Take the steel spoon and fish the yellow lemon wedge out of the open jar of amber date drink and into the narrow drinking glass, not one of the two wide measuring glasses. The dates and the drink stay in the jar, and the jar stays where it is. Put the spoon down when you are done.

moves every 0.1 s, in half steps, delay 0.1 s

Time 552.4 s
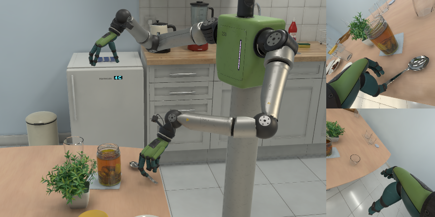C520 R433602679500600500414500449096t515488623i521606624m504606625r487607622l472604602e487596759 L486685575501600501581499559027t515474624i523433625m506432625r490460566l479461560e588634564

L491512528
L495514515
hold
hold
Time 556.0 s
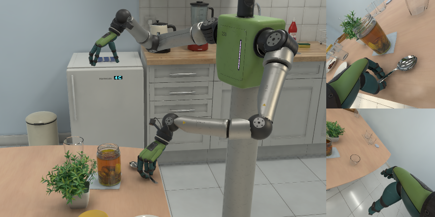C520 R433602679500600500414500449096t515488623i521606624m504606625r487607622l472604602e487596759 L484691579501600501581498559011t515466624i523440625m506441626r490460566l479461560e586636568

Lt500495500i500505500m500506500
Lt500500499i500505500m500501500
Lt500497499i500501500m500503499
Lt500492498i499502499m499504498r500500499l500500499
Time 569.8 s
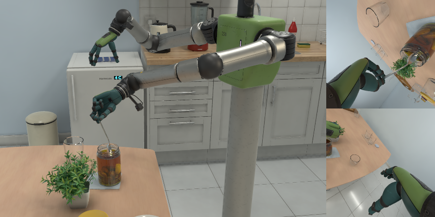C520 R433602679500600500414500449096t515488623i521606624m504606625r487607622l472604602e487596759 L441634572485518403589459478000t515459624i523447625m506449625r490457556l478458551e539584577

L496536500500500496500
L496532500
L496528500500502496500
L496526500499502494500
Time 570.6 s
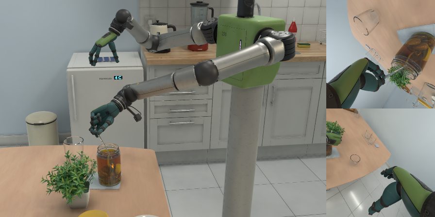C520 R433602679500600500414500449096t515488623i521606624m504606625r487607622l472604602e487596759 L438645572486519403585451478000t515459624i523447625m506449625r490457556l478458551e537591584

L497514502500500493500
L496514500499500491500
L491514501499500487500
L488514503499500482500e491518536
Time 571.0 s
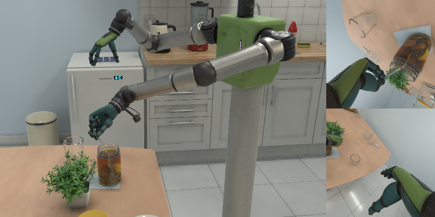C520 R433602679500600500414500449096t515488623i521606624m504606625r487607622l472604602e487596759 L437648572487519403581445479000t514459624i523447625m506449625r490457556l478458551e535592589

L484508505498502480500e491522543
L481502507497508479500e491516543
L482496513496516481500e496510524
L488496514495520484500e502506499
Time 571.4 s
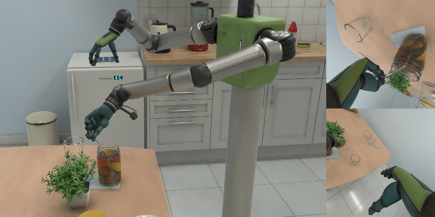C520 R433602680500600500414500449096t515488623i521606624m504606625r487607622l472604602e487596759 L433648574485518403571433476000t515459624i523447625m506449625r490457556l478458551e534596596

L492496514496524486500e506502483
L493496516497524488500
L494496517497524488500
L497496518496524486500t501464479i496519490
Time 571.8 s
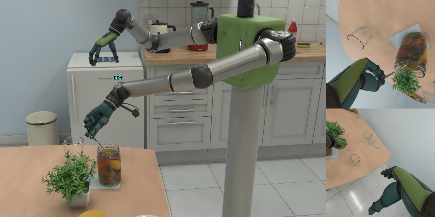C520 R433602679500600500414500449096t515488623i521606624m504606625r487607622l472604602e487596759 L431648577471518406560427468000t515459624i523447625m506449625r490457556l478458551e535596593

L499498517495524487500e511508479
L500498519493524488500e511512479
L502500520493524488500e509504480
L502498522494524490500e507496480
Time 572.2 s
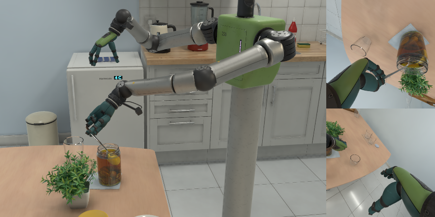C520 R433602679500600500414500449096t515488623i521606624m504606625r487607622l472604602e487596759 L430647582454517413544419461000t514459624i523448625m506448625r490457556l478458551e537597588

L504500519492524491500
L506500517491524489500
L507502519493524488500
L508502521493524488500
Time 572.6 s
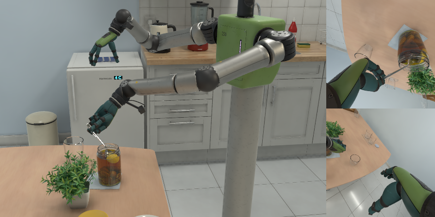C520 R433602679500600500414500449096t515488623i521606624m504606625r487607622l472604602e487596759 L431647587440517422530414459000t514459624i523448625m506448625r490457556l478458551e539596583

L509502518489524490500
L509502518487522489500
L510502520487522489500
L511502519487522489500
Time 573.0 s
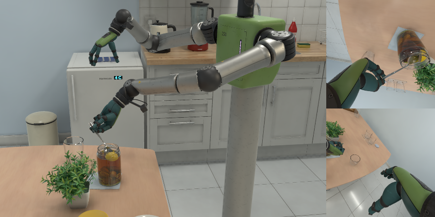C520 R433602679500600500414500449096t515488623i521606624m504606625r487607622l472604602e487596759 L432648591430516430518409462000t514459624i523448625m506449625r490457556l478458551e540595581

L512504516486520488500
L510506517484518489500
L510506517482518490500
L511508519481518488500
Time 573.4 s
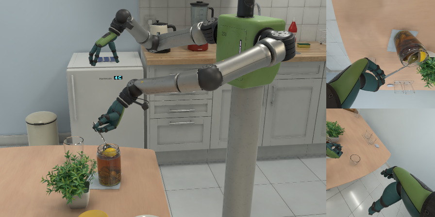C520 R433602679500600500414500449096t515488623i521606624m504606625r487607622l472604602e487596759 L435649596420514441503404472000t514459624i523447625m506449625r490457556l478458551e540593579

L510508517481516488500
L509510515479514489500
L510510513478512490500
L508510514476512491500
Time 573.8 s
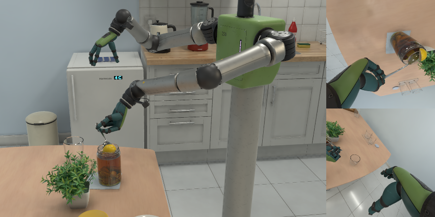C520 R433602679500600500414500449096t515488623i521606624m504606625r487607622l472604602e487596759 L437651599415513448493401488000t514459624i523447625m506449625r490457556l478458551e539592581

L508510514476510491500e490492518
L510512513476510491500
L508508509478508490500
L508506509479508492500
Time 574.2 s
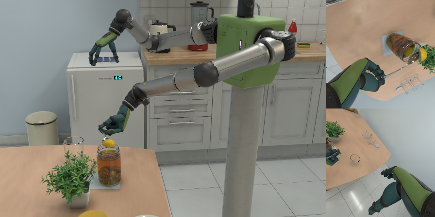C520 R433602679500600500414500449096t515488623i521606624m504606625r487607622l472604602e487596759 L438653602412510453487401504000t514459624i523447625m506449625r490457556l478458551e537591583

L503500510483504494500
L500496507485502495500e495506515
L498494504489500497500e499512510
L499496503492500498500e501512506
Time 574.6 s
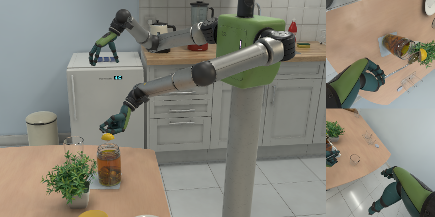C520 R433602679500600500414500449096t515488623i521606624m504606625r487607622l472604602e487596759 L439653603411508454483403517000t514459624i523447625m506449625r490457556l478458551e536592587

L501498502
hold
hold
Lt502465479m498517490
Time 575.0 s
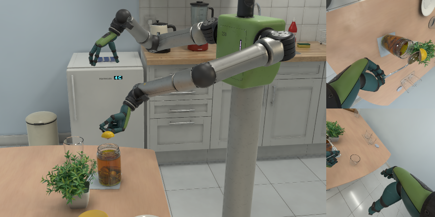C520 R433602679500600500414500449096t515488623i521606624m504606625r487607622l472604602e487596759 L439652604411507454482404519000t514459624i523447625m506449625r490457556l478458551e536593588

L498500501
L499500505500502500500
L496500512500506500500e503512498
L494498522500512500500e507520496
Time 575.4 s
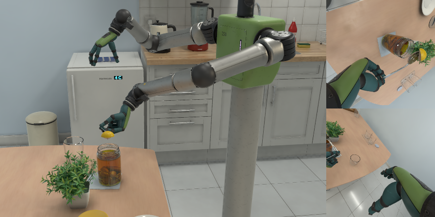C520 R433602679500600500414500449096t515488623i521606624m504606625r487607622l472604602e487596759 L438652605411507456483403519000t514459623i523448625m506448625r490457556l478458551e536594588

L491498531502516499500e508524498
L487496540503520501500e507524500
L484496547503524501500e508524502
L485498549502526499500e509530504
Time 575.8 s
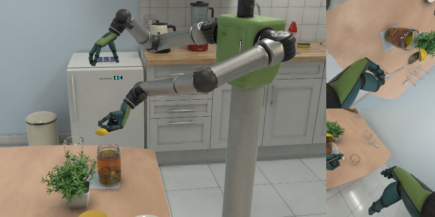C520 R433602679500600500414500449096t515488623i521606624m504606625r487607622l472604602e487596759 L436652613406508467485403520000t514459623i523447625m506449625r490457556l478458551e538598587

L483500550502526499500e511536507
L484504547503526501500e510534508
L483508545503528501500e510528508
L484514543503528501500e505518509
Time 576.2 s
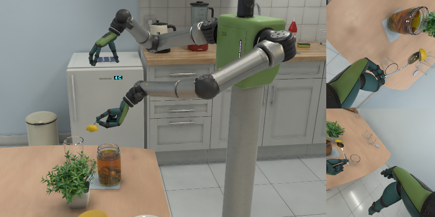C520 R433602679500600500414500449096t515488623i521606624m504606625r487607622l472604602e487596759 L432652624401509486488403520000t514459623i523447625m506449625r490457556l478458551e540605589

L482518541503526501500
L482522536502524499500
L482524536502526499500
L483524534503526501500
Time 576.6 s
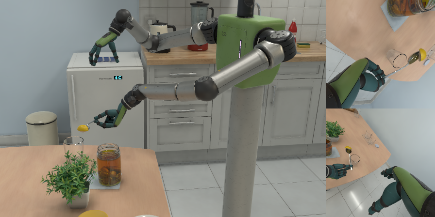C520 R433602679500600500414500449096t515488623i521606624m504606625r487607622l472604602e487596759 L427657635401509509493402520000t514459623i523447625m506449625r490457556l478458551e539608593

L484524531503524501500
L485520525502520499500
L489516521502516499500
L491510512502512499500
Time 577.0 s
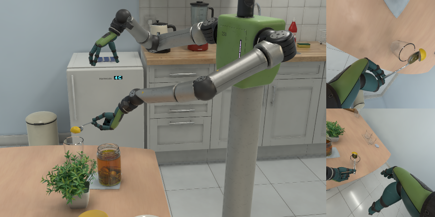C520 R433602679500600500414500449096t515488623i521606624m504606625r487607622l472604602e487596759 L424661640403509522496402519000t514459623i523448625m506449625r490457556l478458551e539608596

L494506506500508500500
L498502504500504500500
hold
L500500500
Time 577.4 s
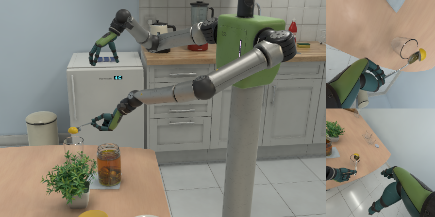C520 R433602679500600500414500449096t515488623i521606624m504606625r487607622l472604602e487596759 L423662642404509527496402518000t514459623i523447625m506449625r490457556l478458551e538608597

hold
hold
L498494501505498497500
L497488502515496493500
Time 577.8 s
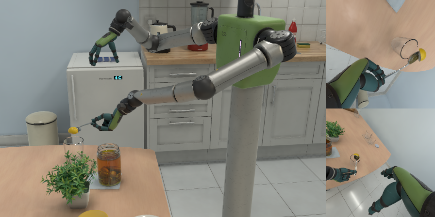C520 R433602679500600500414500449096t515488623i521606624m504606625r487607622l472604602e487596759 L423662642404509527496402518000t514459623i523448625m506449625r490457556l478458551e538608597

L494482501523496491500
L490478499530494487500
L487476498533494485500t503465480
L486476497534494487500
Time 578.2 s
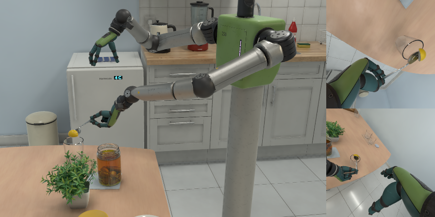C520 R433602679500600500414500449096t515488623i521606624m504606625r487607622l472604602e487596759 L421658642404513525486401496000t515459623i523448625m506449625r490457556l478458551e537605596

L486476492533492489500
L485478490533490489500e497492502
L484482489533488492500e495490503
L481484488531484498500e497496507
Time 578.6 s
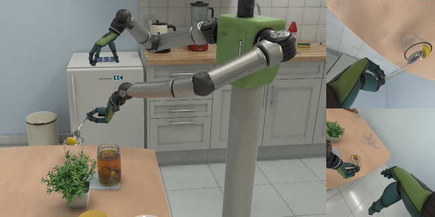C520 R433602679500600500414500449096t515488623i521606624m504606625r487607622l472604602e487596759 L418653640403514521480407470000t515459623i523448625m506448625r490457556l478458551e536604597

L481486484531482498500e500504507
L483490482531482498500e500504507
L481490481531482500500e499500505
L483490482531480500500
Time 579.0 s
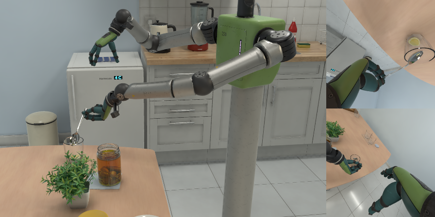C520 R433602679500600500414500449096t515488623i521606624m504606625r487607622l472604602e487596759 L414650636401511510485417446000t515459623i523448625m506448625r490457556l478458551e536604598

L484490484529478501500
L484492484529478501500
L485494483529478501500e500502507
L486494480527476502500e498496504
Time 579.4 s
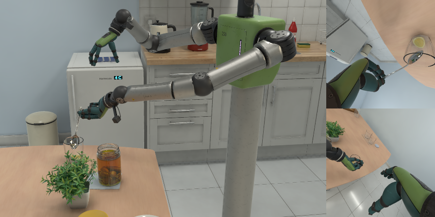C520 R433602679500600500414500449096t515488623i521606624m504606625r487607622l472604602e487596759 L410648631401510496496431427000t515459623i523448625m506448625r490457556l478458551e536605600

L485494479527476502500
L488494479527476502500
L489494481527476502500
L490492480525476503500
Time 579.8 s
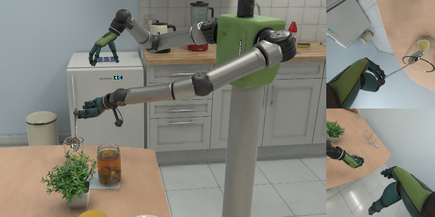C520 R433602679500600500414500449096t515488623i521606624m504606625r487607622l472604602e487596759 L408647627402510482510446417000t515459623i523448625m506448625r490457556l478458551e536606601

L492494484520480502500
L495496487513486502500
L499498494508492502500
hold
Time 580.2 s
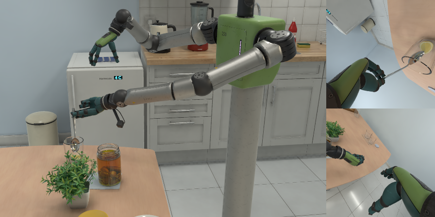C520 R433602679500600500414500449096t515488623i521606624m504606625r487607622l472604602e487596759 L406646623405512471522458412000t515459623i523448625m506448625r490457556l478458551e536605600

L500500500
hold
hold
L499492498
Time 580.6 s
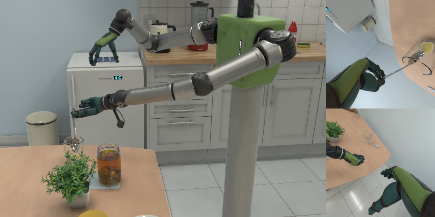C520 R433602679500600500414500449096t515488623i521606624m504606625r487607622l472604602e487596759 L406646623405512470522458412000t515459623i523448625m506448625r490457556l478458551e536605600

L499482498499500498500
L499470498
L500458500
L503446501
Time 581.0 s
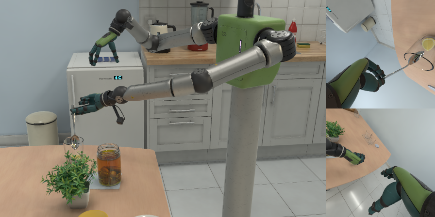C520 R433602679500600500414500449096t515488623i521606624m504606625r487607622l472604602e487596759 L406641623405512470522458412000t515459623i523448625m506448625r490457556l478458551e535602598

L503440498502498499500
L510446494508492498500
L522456489515484493500e516510465
L534472482522476489500
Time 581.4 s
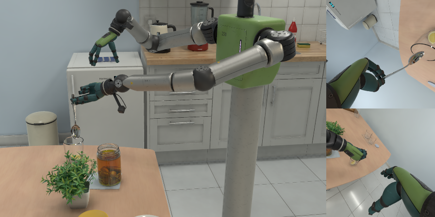C520 R433602679500600500414500449096t515488623i521606624m504606625r487607622l472604602e487596759 L409629622407517466526462411000t515459623i523448625m506448625r490457556l478458551e537598589

L541484475530470487500
L549492468534464487500
L554498465537462485500
L556500464539460484500
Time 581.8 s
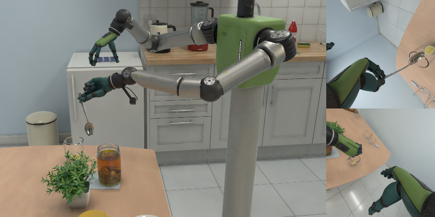C520 R433602679500600500414500449096t515488623i521606624m504606625r487607622l472604602e487596759 L418627616419533453542478412000t515459623i523448625m506448625r490457556l478458551e542605584

L556502464539458484500t502465481i495518491m498518489
L554502465539460484500
L554502465539460484500i495517492
L554502465539460484500t503464480i495514493
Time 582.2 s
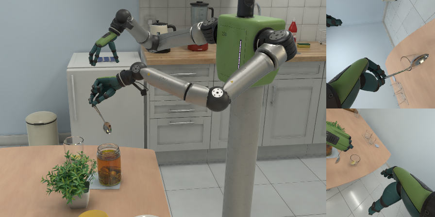C520 R433602679500600500414500449096t515488623i521606624m504606625r487607622l472604602e487596759 L433629607443561445569498427000t514460624i525450624m506448625r490457556l478458551e550615580

L554502465538460482500
L555504463538460482500i495512494
L555506463539460484500i494508496m498519488
L555516463539462484500
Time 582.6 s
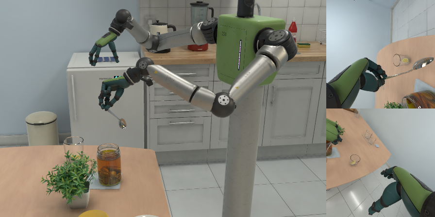C520 R433602679500600500414500449096t515488623i521606624m504606625r487607622l472604602e487596759 L446630599468582453587506452000t513459624i527450624m506448625r490457556l478458551e555620578

L554530461540462481500t505464480i494511495
L554550458540460481500i494515492
L554566461538460482500e540524478
L555580460538460482500e547524474
